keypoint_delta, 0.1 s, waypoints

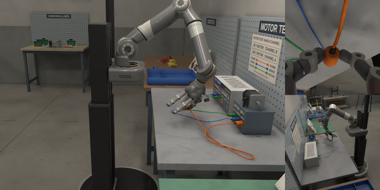R 277 534 1496, -23 89 39, -86 -1 -50, 21, tips 0 -24 175, 30 124 158, 0 20 177, -30 126 156. Base. Camera 625, 0 30 95, 100 -1 0

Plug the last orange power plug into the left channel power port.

R512482612546499495564500535t500525489i500502498m500464481r500500500 B500500500
